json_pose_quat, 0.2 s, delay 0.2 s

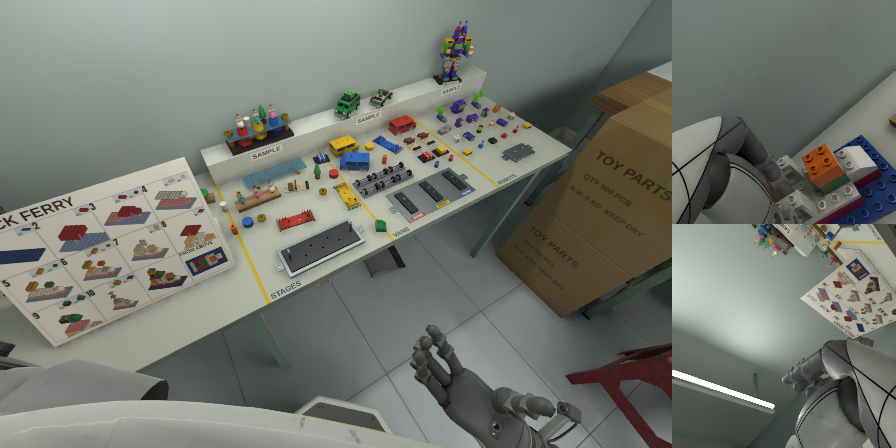R 227 -132 334, 12 28 95, 43 85 -31, 104, tips 9 -10 133, 25 112 135, 7 113 135, -11 113 131. L 390 891 74, 2 1 -100, -83 -56 -2, 6, tips 16 -34 134, 17 -63 136, 7 -49 68, -11 -47 60. Base. Camera 124 17 699, 60 11 -80, 19 -98 0
{"right": {"position": [0.227, -0.132, 0.334], "rotation": [0.960, -0.154, 0.028, -0.231], "gripper": 0.104, "thumb": [0.009, -0.010, 0.133], "index": [0.025, 0.112, 0.135], "middle": [0.007, 0.113, 0.135], "ring": [-0.011, 0.113, 0.131]}, "left": {"position": [0.390, 0.891, 0.074], "rotation": [0.009, -0.883, 0.469, -0.007], "gripper": 0.006, "thumb": [0.016, -0.034, 0.134], "index": [0.017, -0.063, 0.136], "middle": [0.007, -0.049, 0.068], "ring": [-0.011, -0.047, 0.060]}, "base": [0.000, 0.000, 0.000]}

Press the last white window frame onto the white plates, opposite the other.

{"right": {"position": [0.227, -0.133, 0.334]}, "left": {"position": [0.390, 0.891, 0.075], "rotation": [0.010, -0.883, 0.468, -0.006], "gripper": 0.019, "thumb": [0.015, -0.025, 0.134], "index": [0.016, -0.074, 0.135], "middle": [0.007, -0.049, 0.072], "ring": [-0.011, -0.045, 0.065]}}
